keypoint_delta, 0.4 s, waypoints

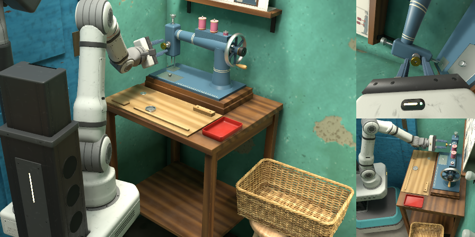R -57 622 1813, 64 0 77, 35 89 -29, 33. Base. Camera 793, 0 46 89, 100 -1 0

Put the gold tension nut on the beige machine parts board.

R500502500537498470463498532 B500500500
